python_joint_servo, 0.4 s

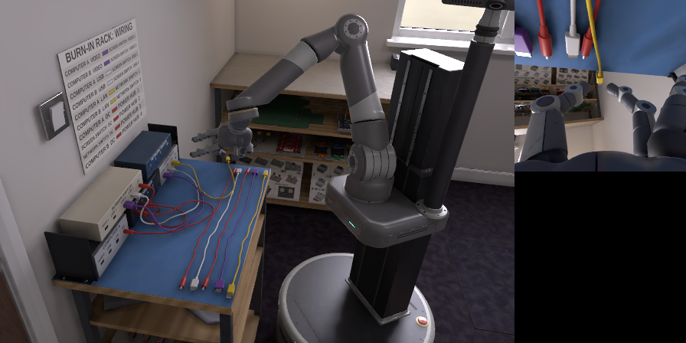R joints 101 33 84 127 -99 81 21, 393 -356 43, -4 -55 -83, 94 -31 16, 29, tips 0 -32 176, 30 125 157, 0 21 178, -30 124 157. Torso joints 534. Base. Camera 811 856 756, -34 -78 -52, -92 38 3
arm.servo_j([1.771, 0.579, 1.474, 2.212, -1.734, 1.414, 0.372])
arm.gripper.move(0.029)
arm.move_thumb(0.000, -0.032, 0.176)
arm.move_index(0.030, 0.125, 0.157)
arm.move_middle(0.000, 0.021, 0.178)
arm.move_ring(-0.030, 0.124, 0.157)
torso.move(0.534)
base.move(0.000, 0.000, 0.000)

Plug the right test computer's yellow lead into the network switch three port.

arm.servo_j([1.740, 0.556, 1.449, 2.248, -1.789, 1.409, 0.432])
arm.gripper.move(0.015)
arm.move_thumb(0.000, -0.021, 0.175)
arm.move_index(0.030, 0.124, 0.157)
arm.move_middle(0.000, 0.014, 0.176)
arm.move_ring(-0.030, 0.124, 0.158)
